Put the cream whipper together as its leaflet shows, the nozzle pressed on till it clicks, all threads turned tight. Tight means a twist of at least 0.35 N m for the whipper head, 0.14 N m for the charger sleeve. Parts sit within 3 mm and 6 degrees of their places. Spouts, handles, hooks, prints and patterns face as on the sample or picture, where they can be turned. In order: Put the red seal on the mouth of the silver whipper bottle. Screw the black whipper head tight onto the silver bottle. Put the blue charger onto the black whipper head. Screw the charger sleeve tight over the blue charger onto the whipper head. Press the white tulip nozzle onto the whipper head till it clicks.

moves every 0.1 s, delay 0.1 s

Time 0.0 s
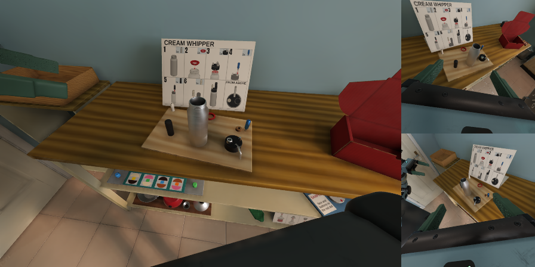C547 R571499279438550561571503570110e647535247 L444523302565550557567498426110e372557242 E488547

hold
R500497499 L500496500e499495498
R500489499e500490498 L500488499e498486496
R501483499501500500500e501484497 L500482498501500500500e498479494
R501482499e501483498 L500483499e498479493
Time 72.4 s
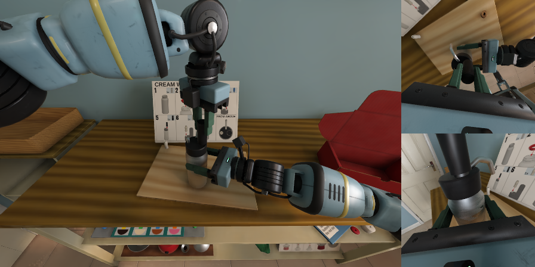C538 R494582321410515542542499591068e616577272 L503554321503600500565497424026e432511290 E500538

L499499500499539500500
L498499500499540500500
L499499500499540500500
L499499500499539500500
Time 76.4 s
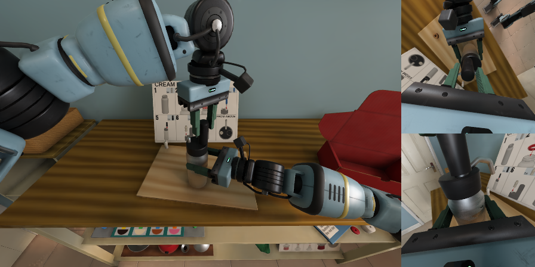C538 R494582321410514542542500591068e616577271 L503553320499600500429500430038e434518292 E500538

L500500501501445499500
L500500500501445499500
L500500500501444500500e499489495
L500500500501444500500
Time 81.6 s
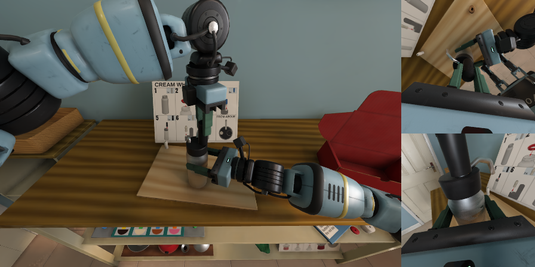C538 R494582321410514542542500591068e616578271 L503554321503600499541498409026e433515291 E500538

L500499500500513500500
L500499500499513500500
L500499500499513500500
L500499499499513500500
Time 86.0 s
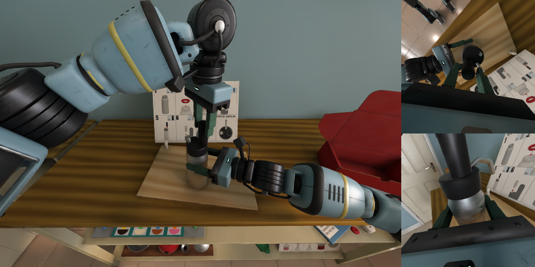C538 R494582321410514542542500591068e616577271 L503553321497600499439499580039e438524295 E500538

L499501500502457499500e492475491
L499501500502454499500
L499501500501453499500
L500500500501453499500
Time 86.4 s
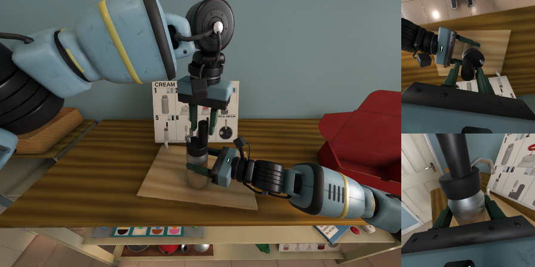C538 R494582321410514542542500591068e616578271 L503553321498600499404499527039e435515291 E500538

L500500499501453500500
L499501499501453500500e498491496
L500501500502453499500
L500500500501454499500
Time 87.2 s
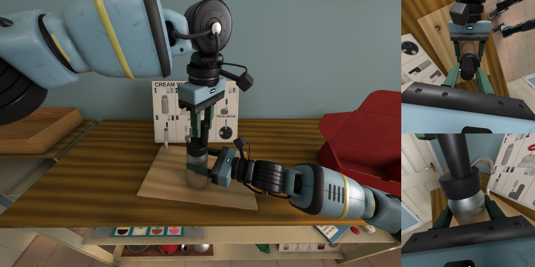C538 R494582321410514542542500591068e616578271 L502554320500600500438499422039e434510289 E500538

hold
L500500500500500500482
L500500500
hold
hold
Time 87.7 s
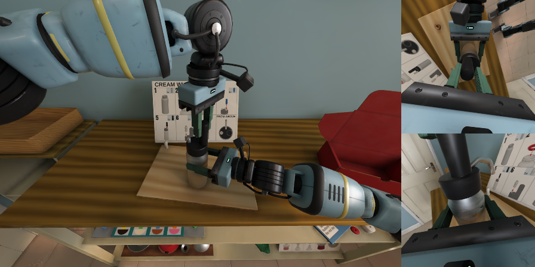C538 R494582321410514542542499591068e616578271 L503554320500600500438500421026e434510289 E500538

L500500500499503500500
L500500500499508500500e500499499
L500500499500512500500
L499500499500514500500
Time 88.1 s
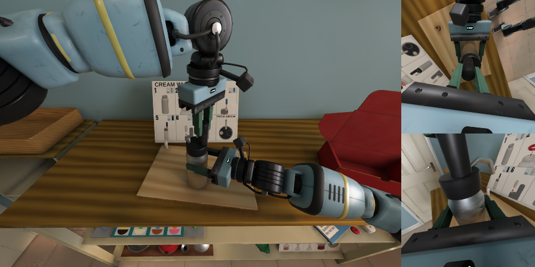C538 R494582321410514542542500591068e616577271 L503553321500600500434500425026e434509289 E500538

L499500499499514500500
L499500500499514500500
L500500499499514501500
L500500499499514501500
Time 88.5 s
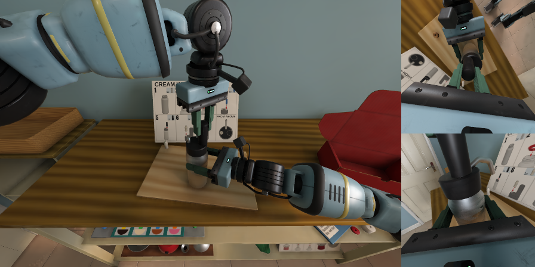C538 R494582321410514542542500591068e616577271 L503553320500600501420500440026e433510289 E500538

L499500499499514500500
L499500499499514500500
L499500499499514501500
L500500499499514501500
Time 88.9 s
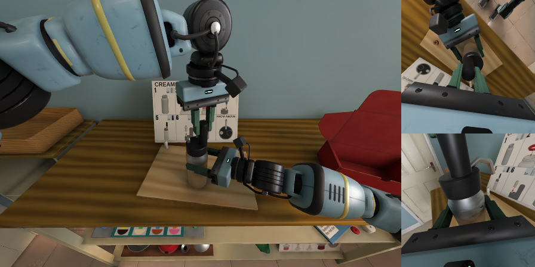C538 R494582321410514542542500591068e616577271 L503553321500600501409501458026e433512290 E500538

L499500499499514501500
L499500499499514501500
L499500499498513501500
L499500499498513501500
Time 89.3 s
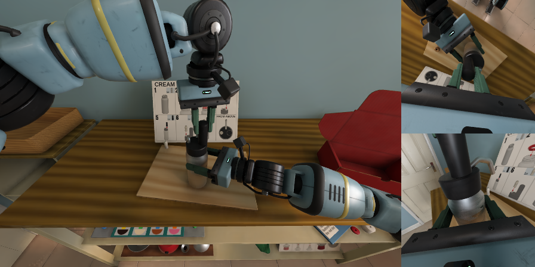C538 R494582321410514542542500591068e616577271 L503553321500600501402500478026e433513290 E500538

L499500499499514501500
L499500498499514501500e501499500
L499500499499514501500
L499500499498514501500
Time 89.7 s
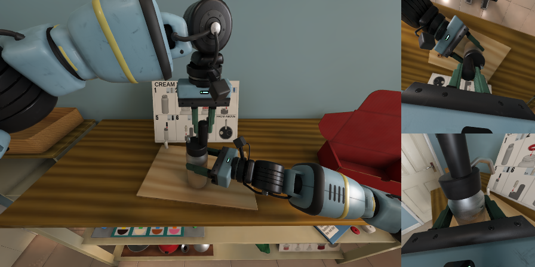C538 R494582321410514542542500591068e616578271 L503554321500600501400500498026e433514291 E500538

L499500499498514501500
L499500498499514501500
L498500498499514501500
L498500499498514501500
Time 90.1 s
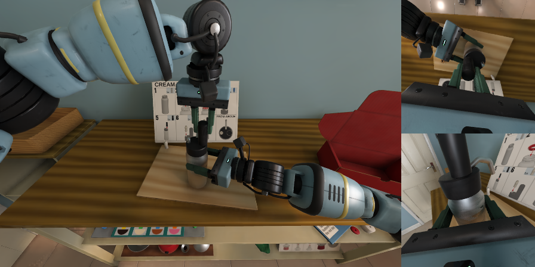C538 R494582321410514542542500591068e616578271 L503554321501600501402500519026e433515291 E500538

L499500499498514502500
L499500499499514502500
L499499498499514502500
L498499499498514502500
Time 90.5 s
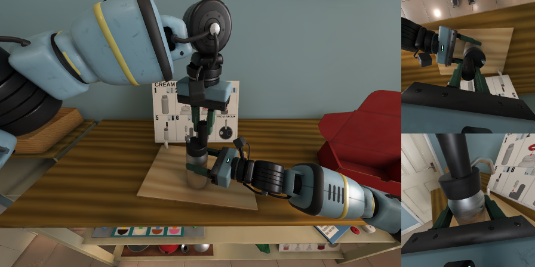C538 R494582321410514542542500591068e616578271 L503554321501600501408500539026e433516292 E500538

L498499499498514502500
L498499499499514502500
L498499498499514502500
L498499499499514502500
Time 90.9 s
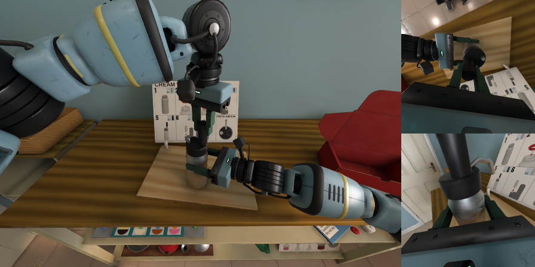C538 R494582321410514542542500591068e616578271 L503554321501600501418500558026e433517292 E500538

L498499499499511502500
L498499499499506502500
hold
hold
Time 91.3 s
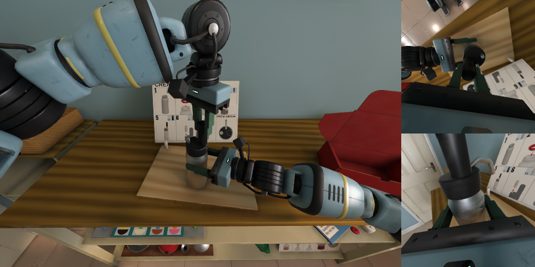C538 R494582321410514542542500591068e616578271 L503554321501600501428500570026e433518292 E500538

L500500500500500500500
hold
hold
hold
L500500500
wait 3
L500500500500500500513
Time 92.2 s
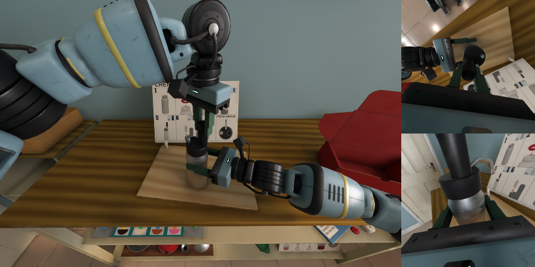C538 R494582321410514542542500591068e616578271 L503554321502600501429500570026e433518292 E500538

hold
hold
hold
L500500500500499500500
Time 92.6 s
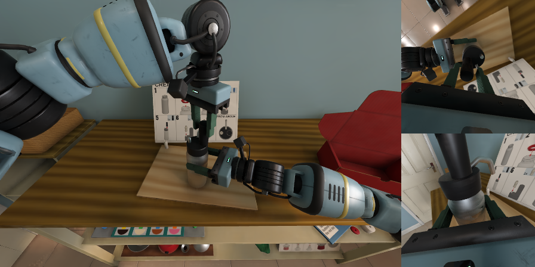C538 R494582321410514542542500591068e616578271 L503554321502600501429501570039e433518292 E500538

L499500499499494502500
L498499499499486502500
L499499499500473501500
L499500500500460501500
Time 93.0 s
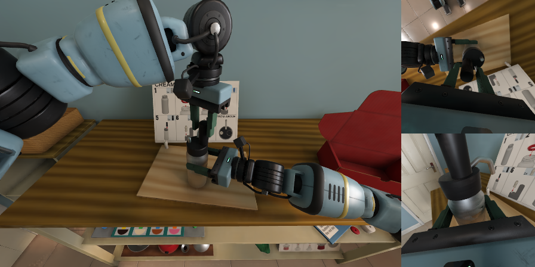C538 R494582321410514542542500591068e616578271 L503554320500600500418500558039e434518292 E500538

L499501500500455501500
L500501500501453500500e501491497
L500500500501453500500
L499500500501453500500
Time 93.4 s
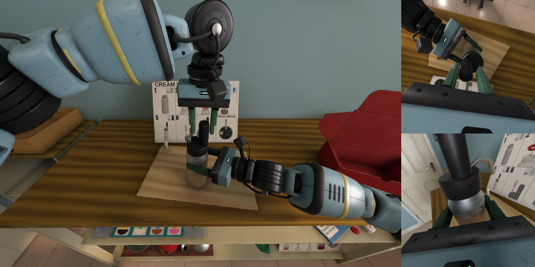C538 R494582321410514542542500591068e616577271 L502554320499600500400499492039e434515291 E500538

L499501500501453500500
L500501500501453501500e501491496
L500500500501454501500
L500500500501456500500
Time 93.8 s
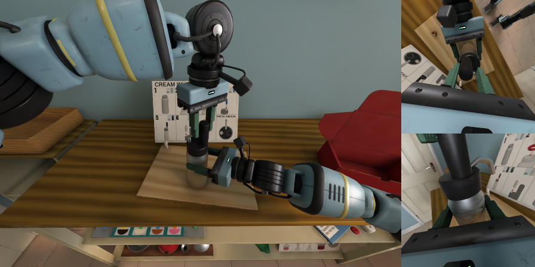C538 R494582321410514542542500591068e616578271 L502554320498600499430498429039e434512290 E500538

L500500501500471500500
L500500501500489500500
hold
hold
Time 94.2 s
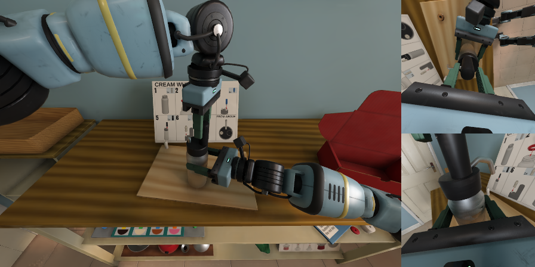C538 R494582321410514542542500591068e616577271 L502554320498600499459498409039e434510289 E500538

L500500500500500500482
hold
hold
hold
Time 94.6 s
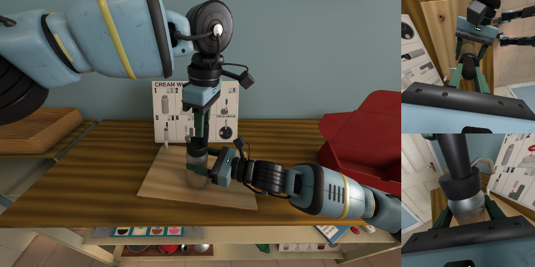C538 R494582321410514542542499591068e616578271 L502554320498600499459498409027e434510289 E500538

L500500499500501500500
L500500499500506500500
L500500499499511500500
L500500500499514500500
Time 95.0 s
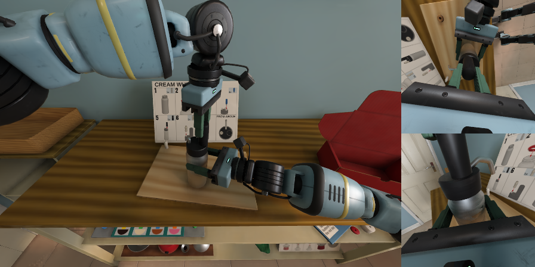C538 R494582321410514542542499591068e616578271 L502554320498600499454499411027e434510289 E500538

L500500499499514500500
L500500499499514500500e500500500
L500500499499514500500
L500500499499514500500
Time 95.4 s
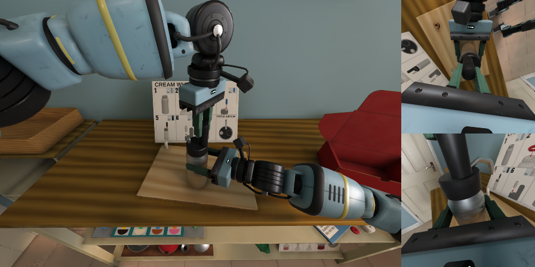C538 R494582321410514542542499591068e616578271 L502554321498600500437499423027e434511289 E500538

L500500499498514500500
L500500499498514500500
L500500498498515500500
L499500498498515500500
